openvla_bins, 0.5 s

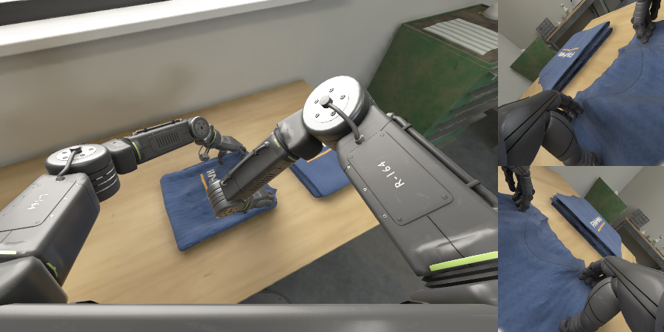R 19 120 658, 1 57 82, 82 -47 32, 63, tips 12 1 104, 18 77 105, 3 77 105, -10 78 102, -24 79 90. L -63 -23 765, 2 58 82, -95 26 -16, 64, tips 13 -1 104, 18 -78 105, 4 -78 104, -10 -78 102, -22 -77 91. Base. Head 0 54. Camera 1429, 0 -58 -81

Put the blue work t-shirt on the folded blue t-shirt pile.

128 129 129 128 128 128 204 128 128 128 128 128 128 128 128 128 128 128 128 128 128 128 128 129 129 128 128 128 202 128 128 129 128 128 128 128 128 129 127 127 128 128 128 128 128 128 128 128 128
